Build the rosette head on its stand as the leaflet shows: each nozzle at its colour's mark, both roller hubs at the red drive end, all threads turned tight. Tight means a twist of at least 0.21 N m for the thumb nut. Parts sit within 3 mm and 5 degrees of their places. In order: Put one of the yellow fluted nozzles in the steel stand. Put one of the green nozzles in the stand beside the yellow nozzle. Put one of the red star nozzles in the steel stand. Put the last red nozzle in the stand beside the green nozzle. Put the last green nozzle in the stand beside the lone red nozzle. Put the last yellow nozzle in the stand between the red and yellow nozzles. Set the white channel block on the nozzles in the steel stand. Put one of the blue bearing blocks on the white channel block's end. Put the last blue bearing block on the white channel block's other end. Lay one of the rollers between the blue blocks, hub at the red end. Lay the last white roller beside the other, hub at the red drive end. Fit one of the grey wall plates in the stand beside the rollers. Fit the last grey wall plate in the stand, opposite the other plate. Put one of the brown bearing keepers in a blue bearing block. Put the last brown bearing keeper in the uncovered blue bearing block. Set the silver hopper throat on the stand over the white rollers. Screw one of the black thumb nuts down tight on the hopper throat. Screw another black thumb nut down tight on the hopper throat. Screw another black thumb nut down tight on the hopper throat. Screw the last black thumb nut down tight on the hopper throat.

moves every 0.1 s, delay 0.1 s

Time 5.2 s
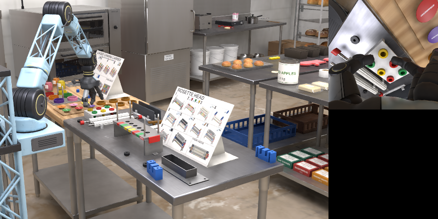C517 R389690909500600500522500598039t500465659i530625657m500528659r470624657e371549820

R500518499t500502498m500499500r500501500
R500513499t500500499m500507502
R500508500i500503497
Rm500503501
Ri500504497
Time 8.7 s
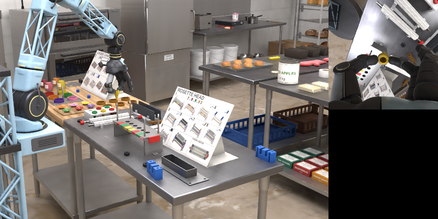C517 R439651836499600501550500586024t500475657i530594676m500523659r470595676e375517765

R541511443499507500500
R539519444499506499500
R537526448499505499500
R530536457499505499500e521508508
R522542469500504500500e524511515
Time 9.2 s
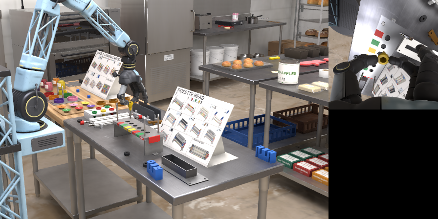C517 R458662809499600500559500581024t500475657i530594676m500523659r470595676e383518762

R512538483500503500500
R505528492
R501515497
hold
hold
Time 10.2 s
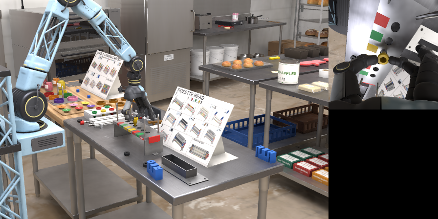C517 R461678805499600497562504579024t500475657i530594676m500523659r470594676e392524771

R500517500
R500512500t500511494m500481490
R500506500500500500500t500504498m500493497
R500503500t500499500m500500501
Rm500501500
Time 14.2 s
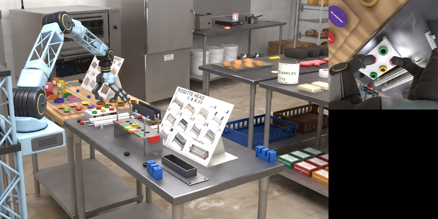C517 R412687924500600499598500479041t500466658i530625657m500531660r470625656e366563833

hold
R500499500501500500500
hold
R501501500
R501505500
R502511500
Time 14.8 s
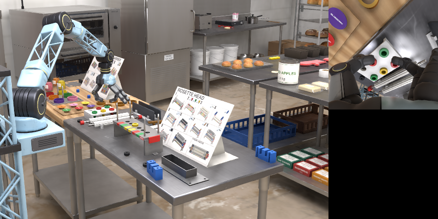C517 R412687924500600500598500479041t500466658i530625657m500531660r470625656e366563833

R501517500
R501519500
R500516499
R500511500
hold
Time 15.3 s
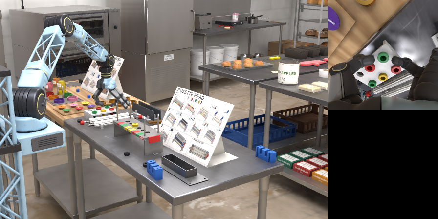C517 R412695924500600500598500479041t500466658i530625657m500531660r470625656e367567835

R500501500
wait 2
R500500499500501500500t500504500m500497500
Rt500508500m500494500
Rt500511500m500490500
R500500500t500508500
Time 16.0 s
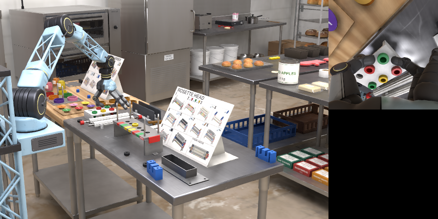C517 R412696924500600500598500478033t500471658i530625657m500528660r470625656e367567835

Rt500504498i500497503m500492497r500497503
Rt500508495i500493506m500483491r500493506
R500501500t500513492m500476486r500493506
Ri500492506r500492506
R500495500t500515493i500492506m500476488r500492506
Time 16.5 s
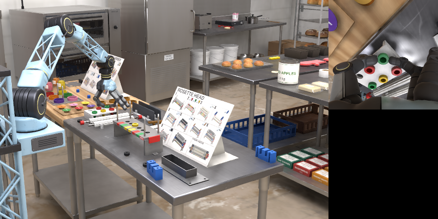C517 R412696924500600500598500478025t500474657i530619662m500523658r470620661e367567835

R500485500t500515493i500492506r500492506
R501471498500499500500i500492505r500492505
R502459496i500492505r500492505
R506452486500498500500i500492505r500492505
R511450471500496500500i500492505r500492505
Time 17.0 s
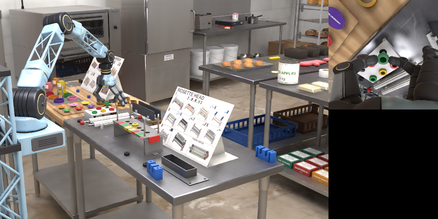C517 R413684923500600500598500479025t500475657i530607670m500523659r470607670e367558829

R517452456499494500500i500493504r500492505
R522457447499494500500e502459460
R524463444499494500500e503461458
R525467441499493500500e505464457
R525470439499492500500i500498501e506466456
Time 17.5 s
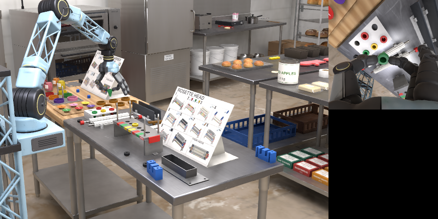C517 R422662900501600501599499489025t500475657i530599675m500523659r470598675e368538809

R526473438499492500500e506470456
R526476437499492500500e506473456
R527478436499492500500e505476457
R526481435499491501500
R527484435498491501500
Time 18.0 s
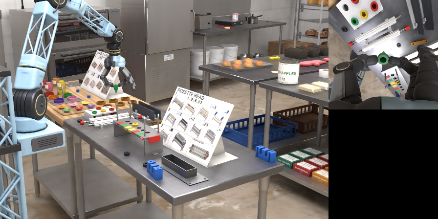C517 R434649868501600501600499503025t500475657i530598675m500523659r470598675e370524786

R528489434498492500500
R528494434499492500500
R527501434499492500500
R527509435499493500500
R525522440499493500500
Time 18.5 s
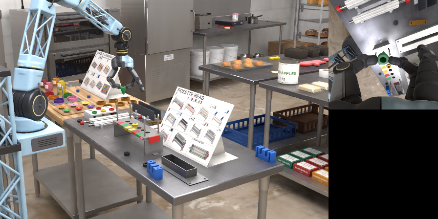C517 R447646835500600501598500518025t500475657i530598675m500523659r470598675e372517768

R522536447499493500500
R517547459499494500500
R511553474499495500500
R505547486
R502535494500498499500
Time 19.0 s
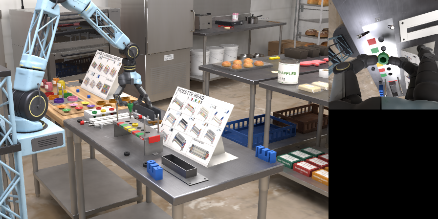C517 R455664815499600500596500527025t500475657i530598676m500523659r470598675e380519770

R501520498
R500508500500499499500
hold
hold
hold
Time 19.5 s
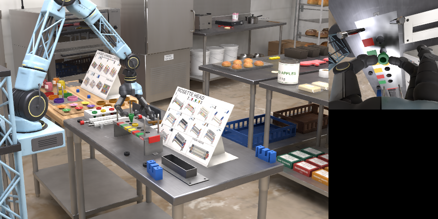C517 R456674813500600500595500530025t500475657i530598676m500523659r470598675e384522774

R500505500499500502500
R500510500497500503500
R500517501497500503500
R500520501498500502500
R500518500
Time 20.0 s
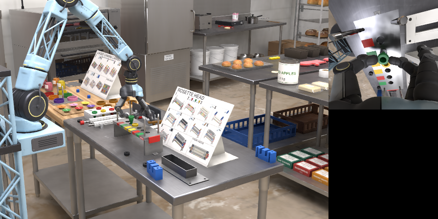C517 R455679813497600497595504530025t500475657i530598676m500523659r470598675e389525779

R500512500t500512494i500499500m500481491
R500506500t500504498m500493497e501502505
Rt500499500i500501500m500499500e500501504
R500501500i500501500m500501500
Rt500499500
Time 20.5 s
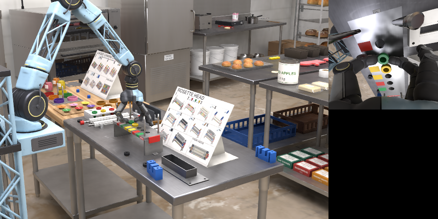C517 R456683813496600497595505530026t500474658i530597676m500524659r470598675e390527781

Rm500501500
Rt500497500m500502500
Rt500494500i500509495m500505499r500509495
Rt500493500i500515491m500506500r500515491
Rt500496500i500516490m500504500r500519487
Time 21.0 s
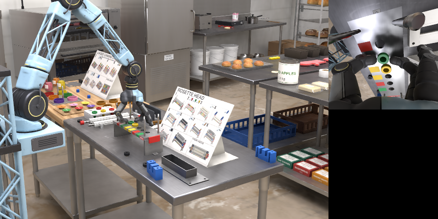C517 R456684813496600497595504530034t500470658i530601674m500528659r470602673e390527781

Rt500499500i500514490m500501501r500517488
R500495500t500499500i500512491m500501500r500512491
R500485500i500510492r500508493
R499470502500499500500i500507494m500501500
R496455505500497500500r500502498
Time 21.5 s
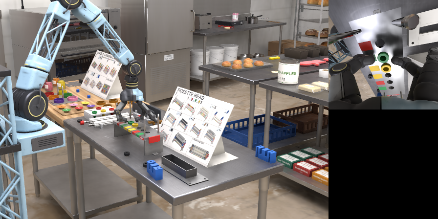C517 R456680813496600497595504530041t500467657i530622659m500531660r470622660e387525778

R491447514500495500500i500503497r500505496
R485446526500494500500r500505496
R478455540500493500500r500504496
R472468552500493500500i500504496r500501499
R468482559500492500500r500501499
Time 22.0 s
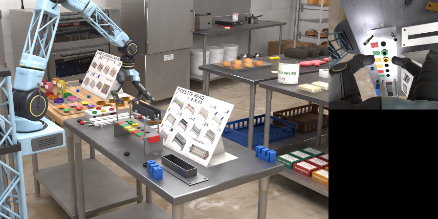C517 R449656826498600497592503538041t500466657i530622660m500531660r470623658e375518771

R466495562500491500500i500504496r500503497
R466504562501491500500r500503497
R466510561501491500500
R466514560501491500500e494515534
R467518560501491500500
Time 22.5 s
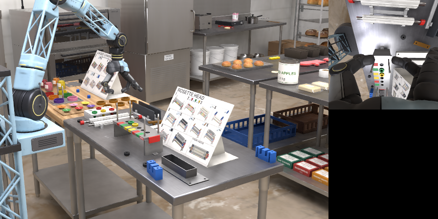C517 R433655856499600497586503552041t500466658i530622660m500531660r470622659e373524784

R467520560502491500500
R468522558502491500500
R468524557502492500500
R468527558502492499500
R469529557502492499500
